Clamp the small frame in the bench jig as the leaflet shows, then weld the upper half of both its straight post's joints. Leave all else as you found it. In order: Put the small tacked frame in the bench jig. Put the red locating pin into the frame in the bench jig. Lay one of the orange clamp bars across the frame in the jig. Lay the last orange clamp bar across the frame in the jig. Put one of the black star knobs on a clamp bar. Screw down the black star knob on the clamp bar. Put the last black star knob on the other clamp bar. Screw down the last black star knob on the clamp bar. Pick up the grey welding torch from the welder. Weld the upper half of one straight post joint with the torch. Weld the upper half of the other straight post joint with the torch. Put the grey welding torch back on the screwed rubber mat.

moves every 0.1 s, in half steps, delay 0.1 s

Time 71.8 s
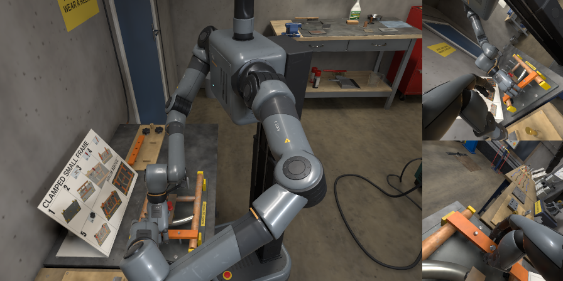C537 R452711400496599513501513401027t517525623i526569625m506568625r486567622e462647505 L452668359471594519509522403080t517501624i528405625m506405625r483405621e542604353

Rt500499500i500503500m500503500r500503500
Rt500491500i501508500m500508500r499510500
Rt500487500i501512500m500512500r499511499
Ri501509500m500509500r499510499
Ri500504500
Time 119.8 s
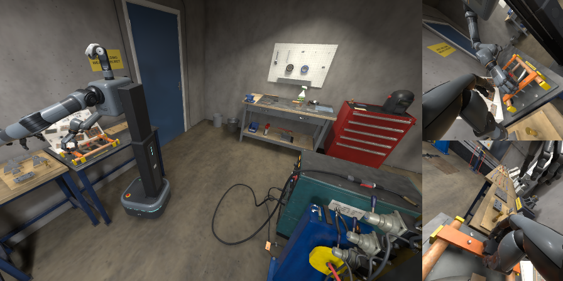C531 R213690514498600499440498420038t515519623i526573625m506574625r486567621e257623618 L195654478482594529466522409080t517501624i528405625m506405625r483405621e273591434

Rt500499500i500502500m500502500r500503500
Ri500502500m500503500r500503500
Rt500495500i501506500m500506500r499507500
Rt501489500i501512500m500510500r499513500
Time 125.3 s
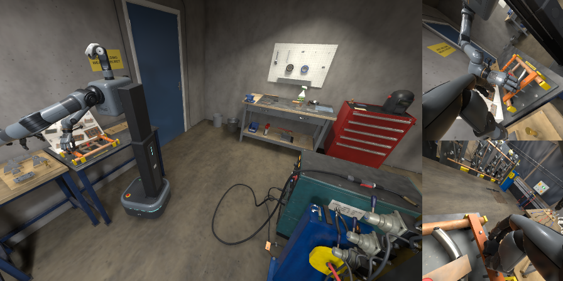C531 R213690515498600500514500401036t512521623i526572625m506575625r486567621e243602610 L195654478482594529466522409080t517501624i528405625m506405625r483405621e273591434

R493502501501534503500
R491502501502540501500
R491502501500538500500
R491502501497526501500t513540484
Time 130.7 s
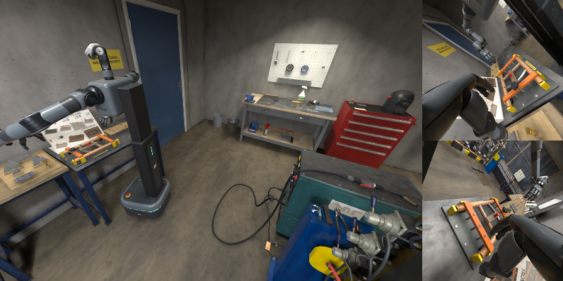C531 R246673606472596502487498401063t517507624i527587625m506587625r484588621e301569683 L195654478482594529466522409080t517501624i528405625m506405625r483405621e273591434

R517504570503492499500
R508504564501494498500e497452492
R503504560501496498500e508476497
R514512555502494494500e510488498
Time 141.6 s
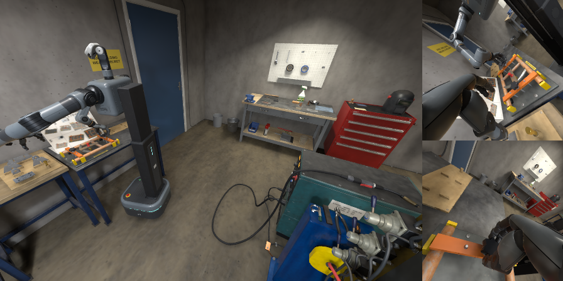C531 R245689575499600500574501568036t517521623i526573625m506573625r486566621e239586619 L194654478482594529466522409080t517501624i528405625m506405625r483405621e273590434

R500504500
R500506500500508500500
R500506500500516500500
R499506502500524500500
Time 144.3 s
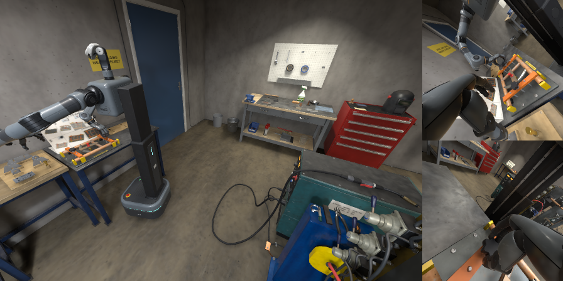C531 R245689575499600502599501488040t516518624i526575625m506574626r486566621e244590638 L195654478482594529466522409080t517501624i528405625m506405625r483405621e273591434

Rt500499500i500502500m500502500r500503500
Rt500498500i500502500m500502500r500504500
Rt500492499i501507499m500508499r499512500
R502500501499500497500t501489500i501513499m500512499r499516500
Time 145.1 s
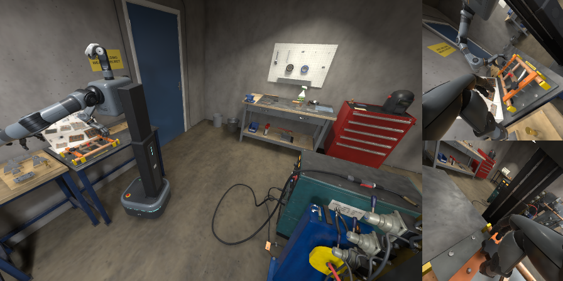C531 R245688575514599499598486488062t517508624i527586625m506586625r484584621e245594636 L194654478482594529466522409080t517501624i528405625m506405625r483405621e273591434

R509496499495500481500t500501500
R524498499
R534500518
R539500536
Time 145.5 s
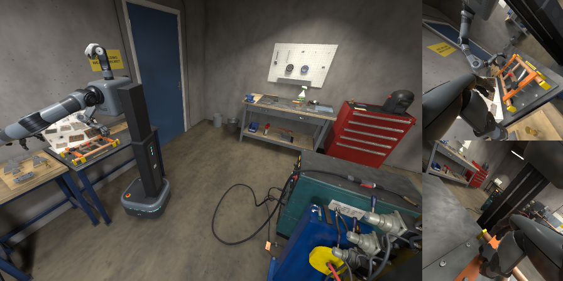C531 R248687576522597497597477488066t515503623i527585625m506585625r484585621e246596638 L194654478482594529466522409080t517501624i528405625m506405625r483405621e273591434

R552500526t502506501
R559500503t501509501
R550500473t499512501
R532500448t497511500
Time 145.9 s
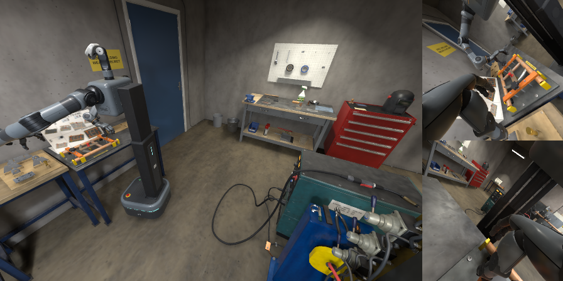C531 R259687578522597497597478487061t522507624i527585625m506585625r484585621e248595642 L194654479482594529466522409080t517501624i528405625m506405625r483405621e273591434

R501500440t494507499
R470502447500498500500t493500499 L498502495
R449504470t494494500
R442504500t496490500
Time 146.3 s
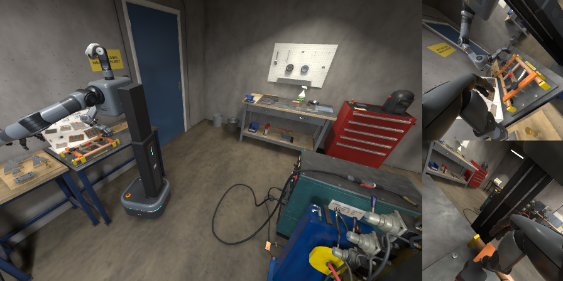C531 R256687568523597497597477488049t515520623i527585625m506585625r484585621e245598634 L195654477482594529466522409080t517501624i528405625m506405625r483405621e273591434

R450504531t499488500
R468504552t502487500
R498504562t506490501
R528502557t509497501e511482541 L500498506
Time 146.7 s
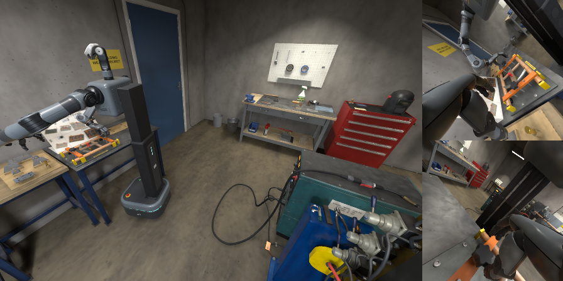C531 R249687575522597497597477489066t509502622i527585625m506585625r484585621e246596638 L194654477482594529466522409080t517501624i528405625m506405625r483405621e273591434

R551502534t510502501
R561500504t508507501 L504498502
R551500471t504509501 L506500496
R530500449t500509500 L502500494
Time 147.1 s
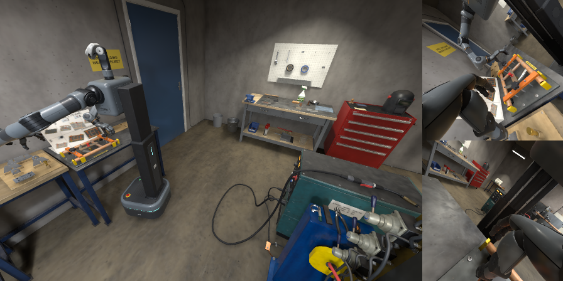C531 R259688578522597497597478488065t524503624i527585625m506585625r484585621e248595642 L194654479482594529466522409080t517501624i528405625m506405625r483405621e273591434

R500500442t497507500
R470502447t495502500 L499502497
R448504470t493495500 L499502497
R437504496t491488500
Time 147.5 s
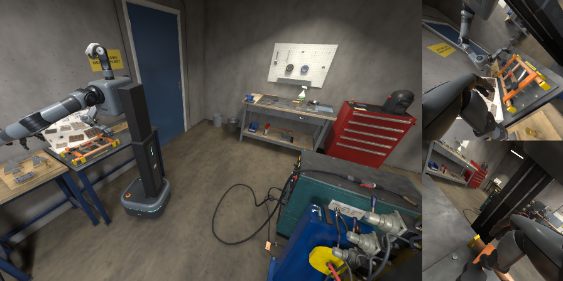C531 R256687568523597497597477488045t520523623i527585625m506585625r484585621e245597634 L195654478482594529466522409080t517501624i528405625m506405625r483405621e273591434

R445506529t494483500
R464506556t498481500 L495500507
R497504566t504485500
R528502557t508494501
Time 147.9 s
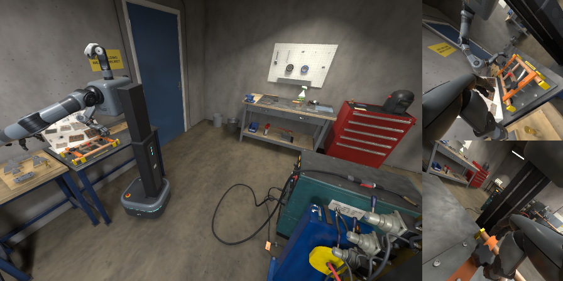C531 R249688575523597497597477489067t510502622i527585625m506585625r484585621e246596637 L194654478482594529466522409080t517501624i528405625m506405625r483405621e273591434

R552502532t508500501 L503498503
R560500501t506504501
R549500470t503508501 L502500494
R530500449t499509501
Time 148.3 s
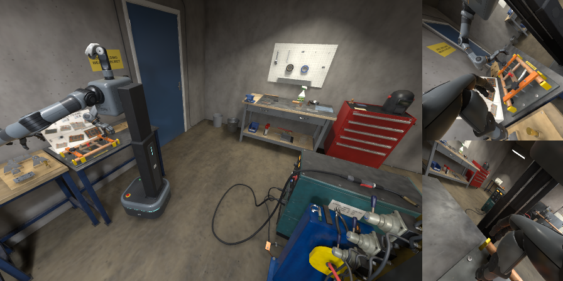C531 R259688578522597498597478488069t525500623i527585625m506585625r484585621e248595642 L194654479482594529466522409080t517501624i528405625m506405625r483405621e273591434

R500500442t496509500
R472502443t490503500 L500502496
R447504465t488495499
R435506495t490489500
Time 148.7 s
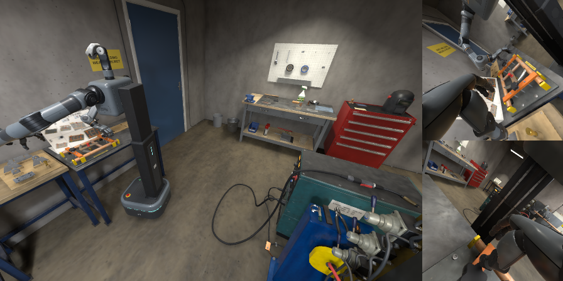C531 R256687568523597497597477488048t518521623i527585625m506585625r484585621e245598634 L195654478482594529466522409080t517501624i528405625m506405625r483405621e273591434

R445506529t495485500
R466504555t500485500 L497498507
R497504564t504489500
R529502555t507496500 L501496507
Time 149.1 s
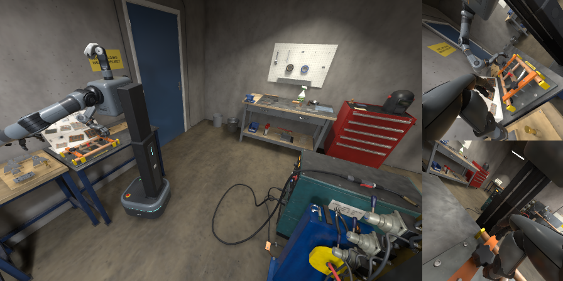C531 R249688576523597497597477489067t510502623i527585625m506585625r484585621e246597637 L194654478482594529466522409080t517501624i528405625m506405625r483405621e273591434

R551500530t507501501
R560502501t506505501 L503500499
R549502470t502508501e497502492 L504500495
R530500449t499510500
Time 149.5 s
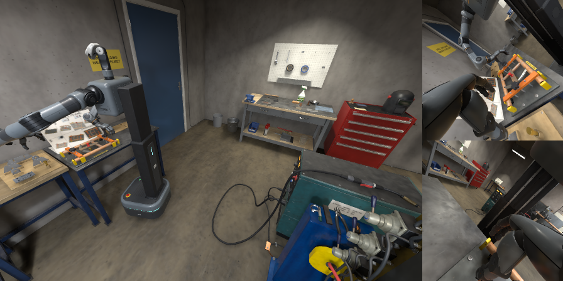C531 R259688578522597498597478487068t524501623i527585625m506585625r484585621e248595642 L194654479482594529466522409080t517501624i528405625m506405625r483405621e273591434

R501500440t495509500
R475500440t493502500
R465502449t491494500 L496504494
R470504462t491490500
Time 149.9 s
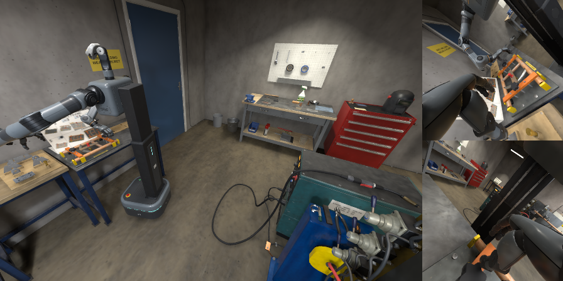C531 R257688566523597497597477488053t520516624i527585625m506585625r484585621e245598633 L195654478482594529466522409080t517501624i528405625m506405625r483405621e273591434

R486504481t493491499
Rt499497500 L500498506
Rt502499500
hold
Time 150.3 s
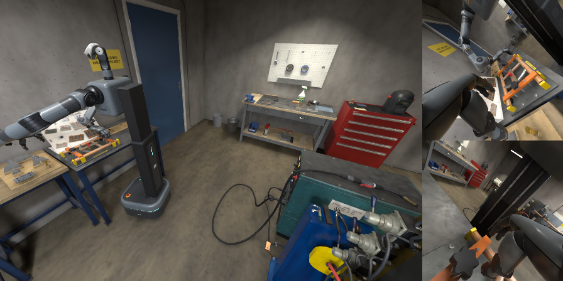C531 R255688564523597497597477488061t515508623i527585625m506585625r484585621e244599631 L194654478482594529466522409080t517501624i528405625m506405625r483405621e273591434

R499500502
R497498512
R495498522497500501500
R480500527
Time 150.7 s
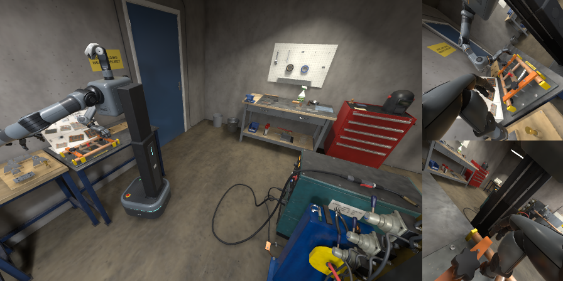C531 R255688566522597496597477488060t516508623i527585625m506585625r484585621e245598633 L194654478482594529466522409080t517501624i528405625m506405625r483405621e273591434

R465500527
R465502538t504498501
R477502551t507498501 L499500502
R503502555t509501501
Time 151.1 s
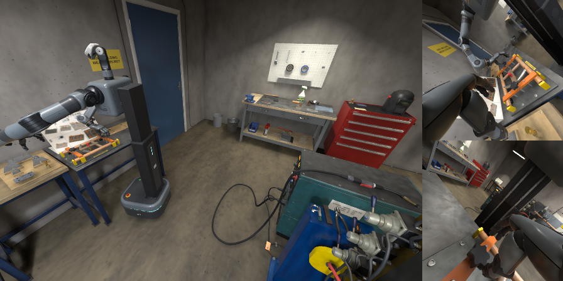C531 R248688573522597496597478489064t511505623i527585625m506585625r484585621e246597636 L194654477482594529466522409080t517501624i528405625m506405625r483405621e273591434

R528504553t509504501
R533504546t508507501
R524500536t505510501
R509498519t499504500
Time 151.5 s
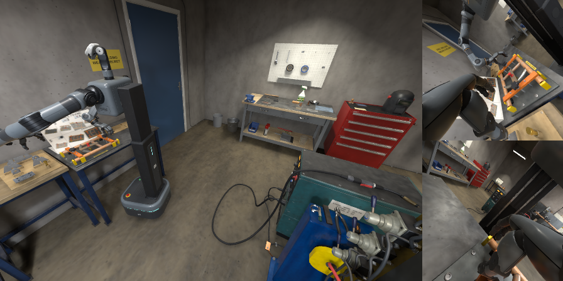C531 R253688583522598496597478489060t521509624i527585625m506585625r484585621e249595644 L195654479482594529466522409080t517501624i528405625m506405625r483405621e273591434

Rt496500500
hold
L500500500
R495500496t499496500i500503500m500503500r500504500
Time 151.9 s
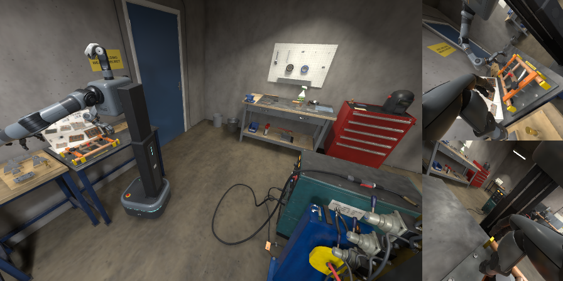C531 R253689583522597496597478488060t517509624i527585625m506585625r484585621e249595644 L194654478482594529466522409080t517501624i528405625m506405625r483405621e273591434

R471500471
R446500447502500501500m500502500 L500500500
R456504456502500510500
R479508476503500519500
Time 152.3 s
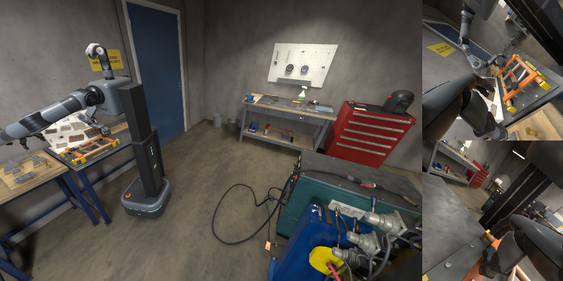C531 R245689575520598497597480488066t517506624i527588625m506588625r484588621e246597636 L194654478482594529466522409080t517501624i528405625m506405625r483405621e273591434

R499508493503500525500
R506508502502498527500
R507506505501490520500
R504504502499478513500
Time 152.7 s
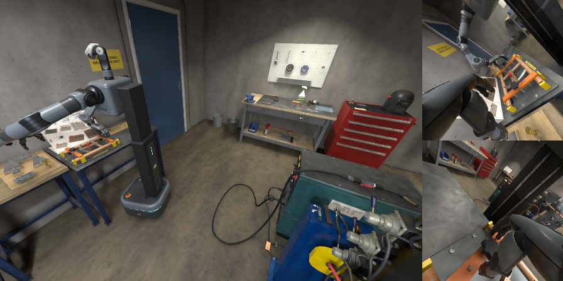C531 R245691575503600499600497491066t517506624i527588625m506588625r484588621e245593637 L195654478482594529466522409080t517501624i528405625m506405625r483405621e273591434

R499502497500458506500
R499502497501442503500
R500500500500430500500
R502500501500422500500e481482436
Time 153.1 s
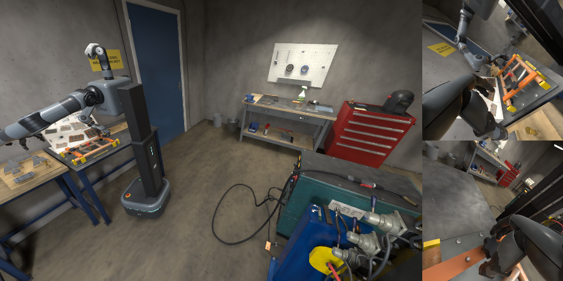C531 R244691575500600499595500532066t517506624i527588625m506588625r484588621e241591628 L194654478482594529466522409080t517501624i528405625m506405625r483405621e273591434

R500498500500418500500
R498498499502418501500
R498500499501422503500
R501500498499428502500t500501500i500497500m500497500r500497500
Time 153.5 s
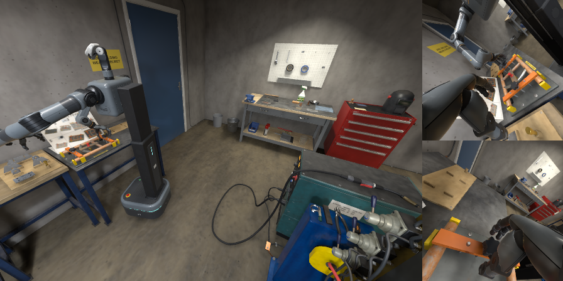C531 R244691575500600499558501581066t517506624i527588625m506588625r484588621e238586615 L194654478482594529466522409080t517501624i528405625m506405625r483405621e273591434

R502500501500442500500t500503500i500495500m500495500r501494500
R502498501500460500500i500495500m500495500
R500498500500480500500i500495500m500495500r500495500
R499500502502494501500t500503500i500495500m500495500r500495500
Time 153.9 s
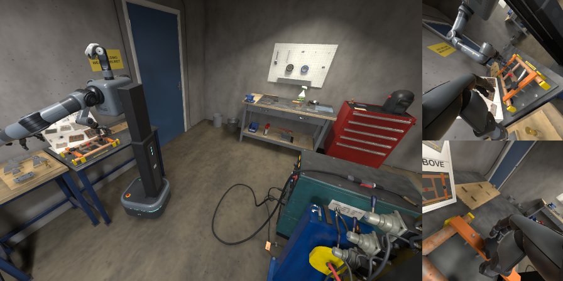C531 R244691574500600499530501596058t517508624i527582625m506582625r484582621e238583610 L194654478482594529466522409080t517501624i528405625m506405625r483405621e273591434

Ri500495500m500495500r500495500
R500500500t500503500i500495500m500495500r500495500
Rt500503500i500495500m500495500r500495500
Rt500504500i500495500m500495500r500495500
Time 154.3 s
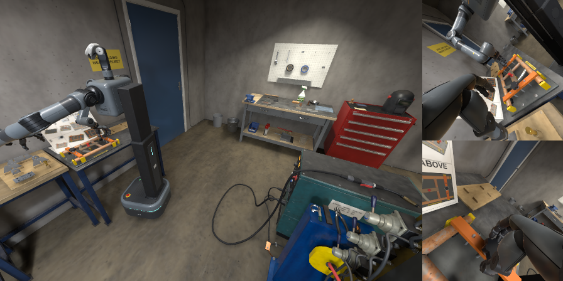C531 R244691575500600500529500596048t517511624i526576625m506576625r485576621e238583610 L194654478482594529466522409080t517501624i528405625m506405625r483405621e273591434

Rt500504500i500495500m500499500r500496500
R501500498498506499500t500504500i500501500r500496500
R501500498498518499500t500505500i500501500r500496500
R501500498500536500500t500506500r500496500
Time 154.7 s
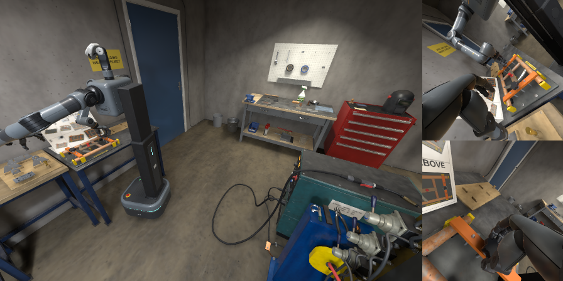C531 R244691575500600499535501594043t517516624i526576625m506576625r485571621e238583611 L194654478482594529466522409080t517501624i528405625m506405625r483405621e273591434

R500500500500554500500t500506500r500496500
R500500500500564500500t500506500r500496500
R500500500500568500500t501512498i499492499m500496499r500501500
R501500503501568498500t503527492i499483496m500491497
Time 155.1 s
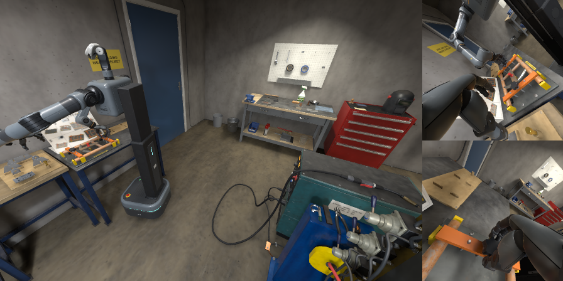C531 R244691574499600500573501569039t515520624i526576625m506577625r486567621e239587619 L194654478482594529466522409080t517501624i528405625m506405625r483405621e273591434

R501500503501568498500t506540484i498475493m500486496
R502500501500562500500t507541483i498475493
R504500502500550500500t509541483i498474493m500485496r500499500
R504500500498534499500
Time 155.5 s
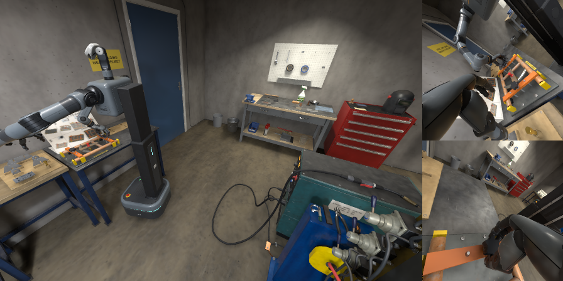C531 R244691575500600500596500530036t512522623i526575625m506576625r485569621e241591628 L194654478482594529466522409080t517501624i528405625m506405625r483405621e273591434

R504500500498516499500
Rt511541483
R503500497
hold
